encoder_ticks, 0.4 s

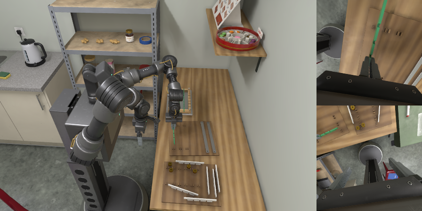R joints 154 2 -115 134 -29 32 -134, 289 -41 331, 0 0 -100, 0 -100 0, 110. L joints 98 38 -115 120 -69 -5 87, 440 262 89, 0 0 -100, 99 12 0, 4. Torso joints 742. Base. Camera 482 -855 1268, -10 75 -66, 99 12 -1
3800,2067,736,3577,1722,2411,524,110,3162,2485,739,3418,1259,1993,3034,4,742,0,0,2048

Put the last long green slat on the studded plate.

3802,2070,736,3579,1722,2412,523,110,3202,2658,720,3397,1236,2020,2829,0,741,0,0,2048
